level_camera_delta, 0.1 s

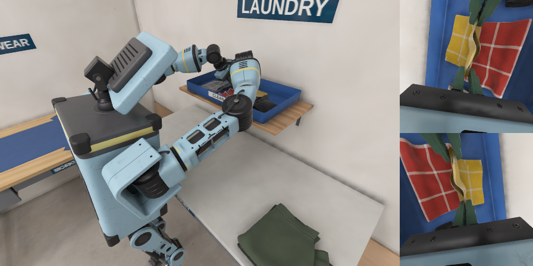R 236 419 951, 29 80 52, 62 -57 53, 3. L 165 423 1031, 55 81 21, -63 57 -53, 11. Base. Camera 860, -3 59 80, 100 6 0

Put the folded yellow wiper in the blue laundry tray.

R494511496495500505497 L494510495495500505495 B500500500
